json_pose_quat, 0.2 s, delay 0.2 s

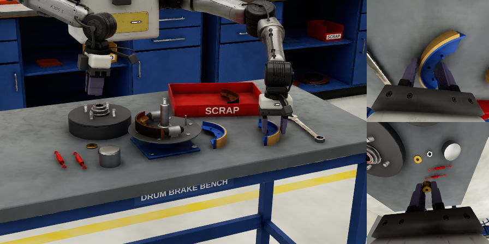R 570 -239 189, 0 -14 -99, 100 -1 0, 17. L 662 294 27, 0 0 -100, -41 -91 0, 46. Base. Camera 2049 -641 682, -85 39 -36, 41 91 1
{"right": {"position": [0.570, -0.239, 0.189], "rotation": [0.049, 0.708, 0.703, -0.049], "gripper": 0.017}, "left": {"position": [0.662, 0.294, 0.027], "rotation": [0.000, 0.978, -0.210, 0.001], "gripper": 0.046}, "base": [0.000, 0.000, 0.000]}

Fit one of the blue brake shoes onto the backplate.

{"right": {"gripper": 0.000}, "left": {"position": [0.662, 0.294, 0.022], "rotation": [-0.001, 0.978, -0.210, 0.002], "gripper": 0.006}}
